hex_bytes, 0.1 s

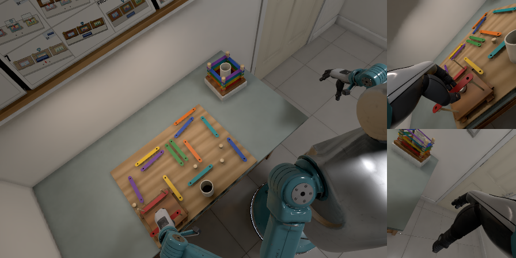R 514 901 611, 0 100 0, -31 0 95, 96, tips 15 -12 123, 21 106 124, 4 106 125. L -213 938 63, -6 100 0, 62 4 -79, 15, tips 15 -31 124, 21 -61 125, 4 -62 125. Base. Camera 1070, -11 89 44, 99 12 0

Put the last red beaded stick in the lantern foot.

80080080080080080000080080080080080080080080080080C80B8747FF8007F2FE9800800800800800800800800800800800800
